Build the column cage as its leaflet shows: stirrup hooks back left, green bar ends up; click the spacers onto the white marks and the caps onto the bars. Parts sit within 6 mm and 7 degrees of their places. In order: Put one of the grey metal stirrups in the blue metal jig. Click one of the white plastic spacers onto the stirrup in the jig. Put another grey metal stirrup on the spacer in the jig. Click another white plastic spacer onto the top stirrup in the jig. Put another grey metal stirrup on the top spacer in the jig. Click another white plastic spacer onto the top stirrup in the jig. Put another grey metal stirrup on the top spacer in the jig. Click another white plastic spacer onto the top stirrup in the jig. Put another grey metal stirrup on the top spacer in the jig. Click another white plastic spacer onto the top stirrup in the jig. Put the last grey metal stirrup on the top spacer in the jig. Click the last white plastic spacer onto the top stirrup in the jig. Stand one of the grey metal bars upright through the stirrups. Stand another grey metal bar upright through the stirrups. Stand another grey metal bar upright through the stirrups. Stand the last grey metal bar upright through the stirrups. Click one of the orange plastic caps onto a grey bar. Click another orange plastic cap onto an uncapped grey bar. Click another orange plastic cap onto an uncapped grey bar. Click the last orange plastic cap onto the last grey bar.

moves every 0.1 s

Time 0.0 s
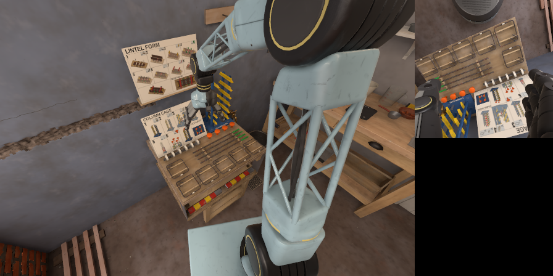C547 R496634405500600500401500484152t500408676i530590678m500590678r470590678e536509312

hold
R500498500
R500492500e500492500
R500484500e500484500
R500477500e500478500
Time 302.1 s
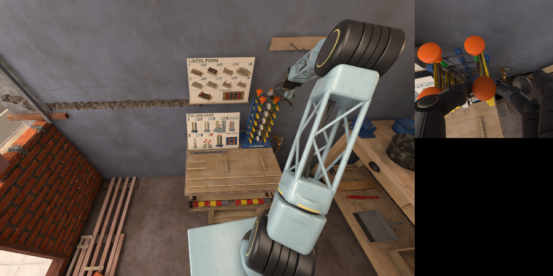C547 R614653480512582557598500479036t500470675i530595676m500529677r470602674e580534347

R500509500
R500503500
R500498500
R500493500
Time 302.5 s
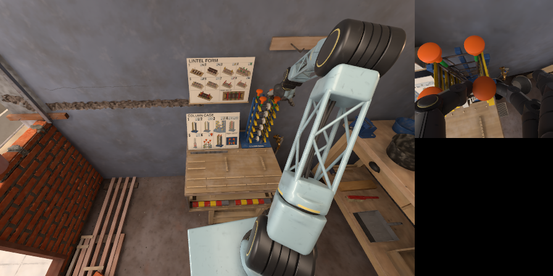C547 R613653480512582556598500479036t500470675i530595676m500529677r470602674e580534347

R500493500
hold
hold
hold
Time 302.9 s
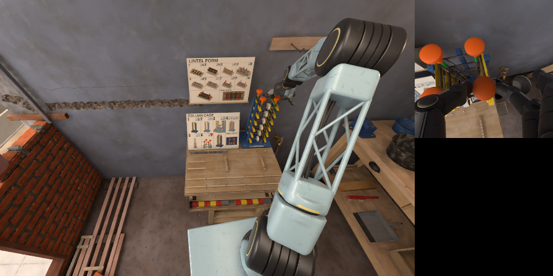C547 R614651480512582556598499479036t500470675i530595676m500529677r470602674e579534346

R500502500
R500504500t500525491i500499500m500462484r500504497
R500504500t500509498m500486497r500502499
Rt500499500i500501500m500500501r500501500
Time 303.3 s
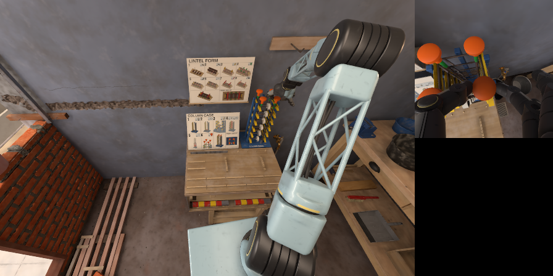C547 R614653480512582556598499479038t500469675i530594676m500530678r470602674e580534347

R499500498i500501500m500501500
Rt500500499
Rt500500499m500500499r500499500
Rt500497500i500505497m500502500r500504498
Rt500494500i500513493m500505500r500510493
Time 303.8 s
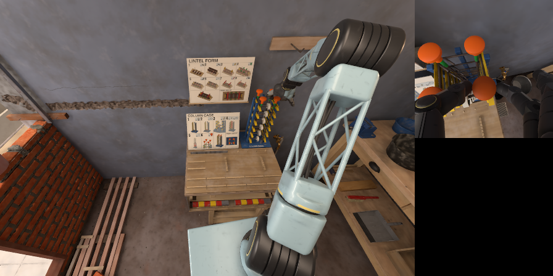C547 R613653480512582556598500479042t500467675i530596675m500532678r470602674e580534347

Rt500493501i500517490m500505500r500515490
Rt500496501i500516490r500512491
Ri500514490m500501500r500512491
R500500500i500511492r500506495
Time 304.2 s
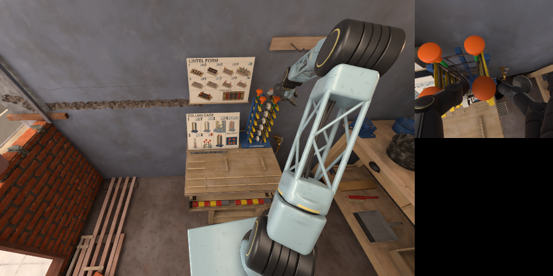C547 R613653480512582556598500479052t500461676i530615664m500537678r470616664e580534347

Ri500509493r500505496
Rr500505496
Rr500504496
R500497500
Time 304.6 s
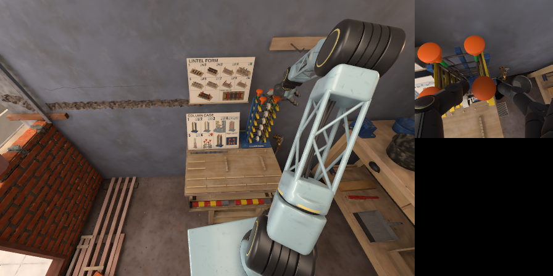C547 R613653480512582556598500479052t500461676i530624658m500537678r470622660e580534347

R500486497r500504496e501494492
R500475493501499500500r500503497e502488484
R500473484504497499500e507483474
R501479477507495499500e513482468
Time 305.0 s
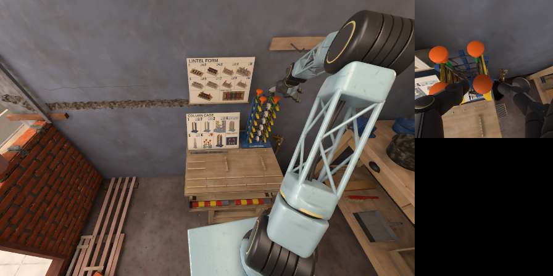C547 R613644476512580559598499482052t500461676i530624657m500537678r470620661e581530341

R502484475508495500500r500503497
R502487477507495500500
R501489480506495500500r500503497
R501491482506495500500r500503497
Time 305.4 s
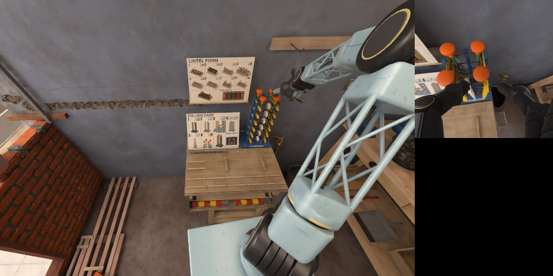C547 R614638467508573567599500488052t500461676i530624657m500537678r470618662e588524327

R502491482506496500500r500503497
R503491481506496500500r500503497
R502491482505496500500r500503497
R502492482505496500500
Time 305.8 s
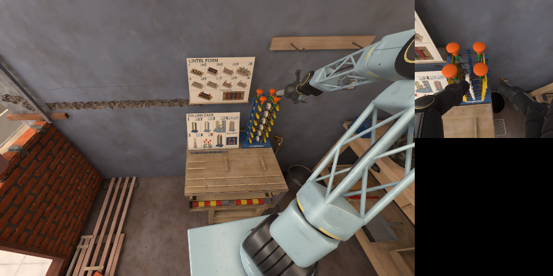C547 R615634459505568573600500494052t500461676i530624657m500537678r470616665e597522316

R502492482506495500500r500505496
R502492482506495500500r500506495
R503491482506496500500
R502491482506496500500r500505496
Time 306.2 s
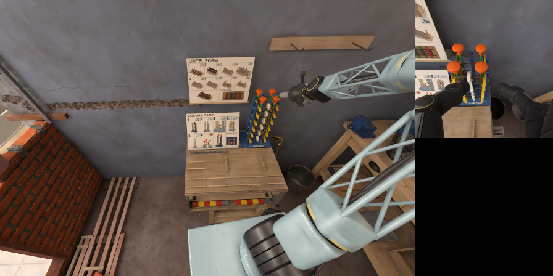C547 R615631452501562579600499499052t500461676i530624657m500537678r470619662e607523303

R501491481506495500500r500505496
R503491481506495500500r500505496
R502493487505496501500r500503497
R500497495
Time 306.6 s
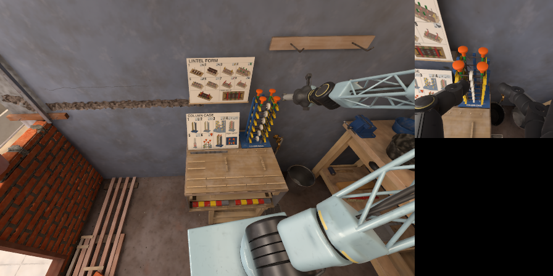C547 R616627446496556583600499505052t500461676i530624657m500537678r470623658e618527291

R499500500
hold
hold
hold
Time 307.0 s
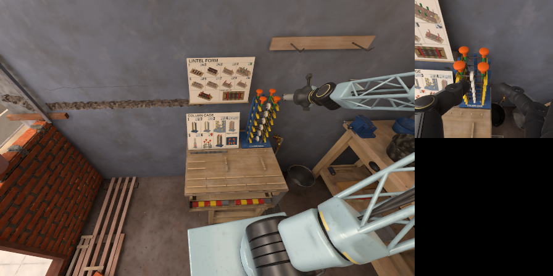C547 R616627446496556583600500505052t500461676i530624657m500537678r470624657e620528290

hold
hold
hold
hold
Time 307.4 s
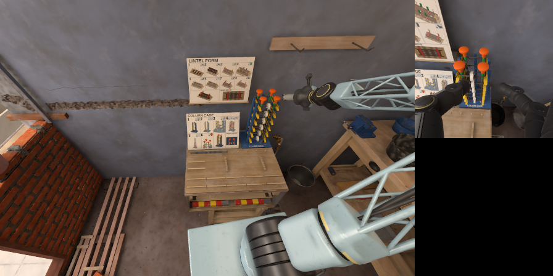C547 R616627446496556583600500505052t500461676i530624657m500537678r470624657e620528290

hold
hold
hold
hold
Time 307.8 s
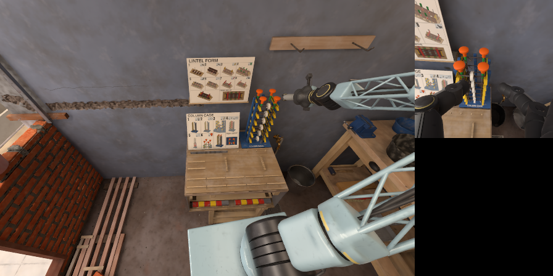C547 R616627446496556583600500505052t500461676i530624657m500537678r470624657e620528290

done
